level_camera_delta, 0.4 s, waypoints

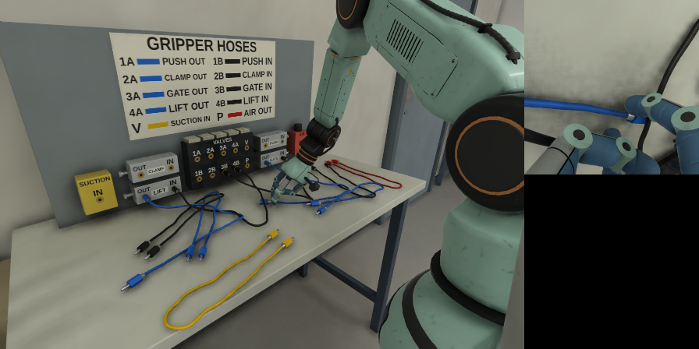R 47 398 773, -50 86 -1, -86 -50 1, 33, tips 0 28 103, 20 11 147, -20 12 146. Base. Camera 413, 0 37 93, 100 1 0

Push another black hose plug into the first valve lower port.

R485505500500500500500t500500500i500500500m500500500 B500500500
